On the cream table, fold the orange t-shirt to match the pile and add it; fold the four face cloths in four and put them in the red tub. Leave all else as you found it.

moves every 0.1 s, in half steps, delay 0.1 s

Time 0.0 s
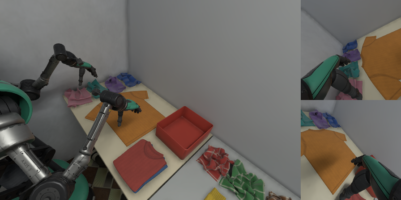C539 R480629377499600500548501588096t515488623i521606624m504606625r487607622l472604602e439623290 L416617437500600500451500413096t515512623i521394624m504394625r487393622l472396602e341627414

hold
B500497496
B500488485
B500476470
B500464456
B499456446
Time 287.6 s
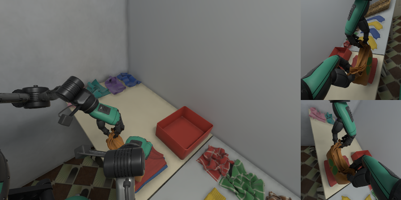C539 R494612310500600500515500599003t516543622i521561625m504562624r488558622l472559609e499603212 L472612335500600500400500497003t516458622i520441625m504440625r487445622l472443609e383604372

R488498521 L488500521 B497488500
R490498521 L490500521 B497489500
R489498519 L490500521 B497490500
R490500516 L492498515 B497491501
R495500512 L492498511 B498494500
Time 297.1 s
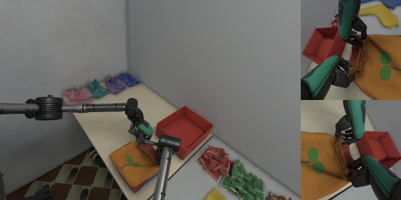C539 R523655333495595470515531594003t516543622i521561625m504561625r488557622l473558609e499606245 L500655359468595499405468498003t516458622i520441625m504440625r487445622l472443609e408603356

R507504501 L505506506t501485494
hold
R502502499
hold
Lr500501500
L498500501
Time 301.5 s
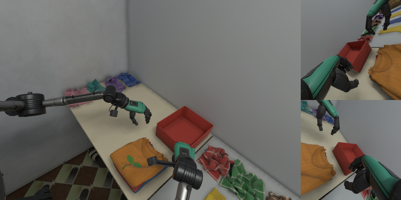C539 R538637329505598519523480595038t515520624i521573625m504573625r487573622l472576609e500609220 L500637375521598502403521490041t537470624i522412626m504416628r487422622l472423609e383607364

Lt530438459i504451477m500435479r496443485l490465487
Lt503445458i503472481m501453475r497453481l490464482
Lt486464472i501489490r498470479l494472481
Lt486483488i501492492m500492491l497487488
Lt491495499i501494494m500497496r499492492l499494493
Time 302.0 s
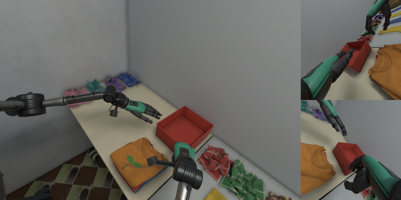C539 R538637329505598519523480595038t515520624i521573625m504573625r487573622l472576609e500609220 L500637375521598502403521490028t559398574i526360601m505349604r483358600l461380588e383607364

R501500497 L499500498m500498498r500497497
R502500495500498500500 L499504494501504497500t498499501
R502500490500494500500 L499510485502510495500
R501502484498488501500 L497518472502518490500
R502502477496482500500 L496526462501524488500t499499499
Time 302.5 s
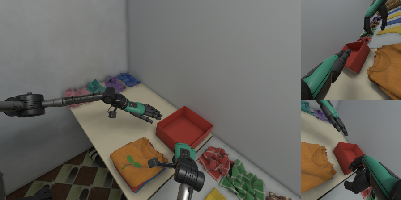C539 R538637327504598519519481596038t515520624i521573625m504573625r488573622l472576609e500609218 L500639373524597501403524496030t555396575i527356597m504347602r482355598l460378585e381608364

R503502470494478501500 L495534453499530485500
R504502467494476501500 L494538447498532483500
R502504463494474501500 L492542444498534483500t501500500
R500504464494472501500 L491542442496534484500
R500506464494470501500 L491540442495534485500
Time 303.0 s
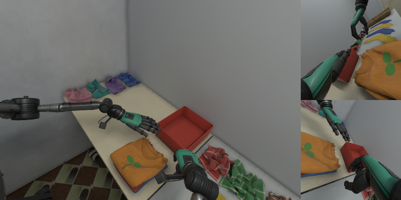C539 R538638318500599514498486599038t515520624i521573625m504573625r488573622l472576609e502606215 L499648359536593492410537522030t557396574i527356597m504347602r482355598l460378585e376611361

R499506467494470501500 L489540443496530487500
R496506470493472499500 L488534450497524490500t498499500
R496506473493476499500 L485532456496518493500
R494506479493476499500 L481526458498512496500
R494508479493476499500i500501500m500501500r500501500 L480524459499508498500t500501500
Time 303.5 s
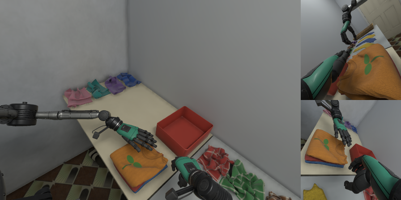C539 R537640311498600509475491596038t515520624i521573625m504573625r488573622l472576609e504604214 L495657346541589481419545538029t555396574i527356597m504347602r482355598l460378585e374616356

R490510480493476499500 L478522460499506498500t501501500
R489512479492476497500t500499500l500501500 L475524459497506499500t501500500
R488512481494474496500 L475522459
R490512480495476498500i500501500m500501500r500501500l500502500 L477520462500504500500
R490512485495478498500l500501500 L477518467500504500500t499500500
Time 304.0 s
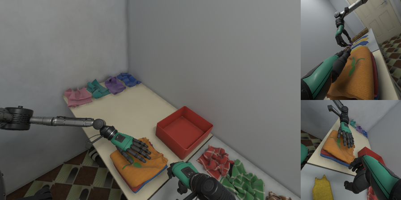C539 R535643306499600503454497589040t515519624i521574625m504574625r487575622l472577609e504603215 L489662336541589479421546541030t556396574i527356597m504347602r482355598l460378585e369619353

R493510486495482498500 L480514474500504500500
R494506492497486499500 L486510480
R496504493497492499500 L492506488
L496504493
hold
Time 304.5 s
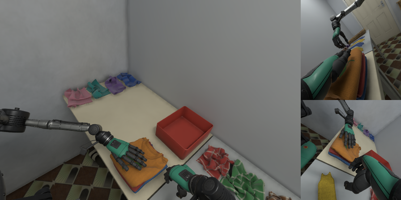C539 R534644303500600500445500584040t515519624i521575625m504575625r487575622l472577609e505602216 L486665331541589478422546542030t555396574i527356597m504347602r482355598l460378585e366620352

hold
L500498500
hold
L499502498
L502506495
L504508494499502498500
L504508494
